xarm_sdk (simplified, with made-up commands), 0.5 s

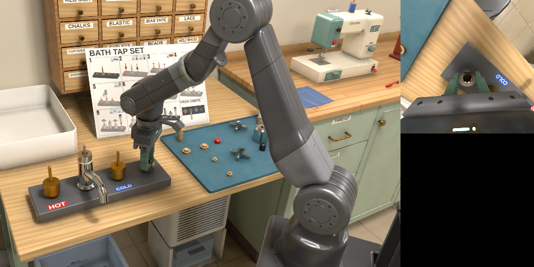R 544 -147 66, 0 0 -100, -8 100 0, 36. Camera 158 769 760, 22 -83 -51, -95 -30 9
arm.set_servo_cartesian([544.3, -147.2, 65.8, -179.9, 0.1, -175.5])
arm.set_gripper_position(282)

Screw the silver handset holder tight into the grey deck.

arm.set_servo_cartesian([543.7, -147.6, 66.0, -180.0, 0.1, -175.3])
arm.set_gripper_position(367)
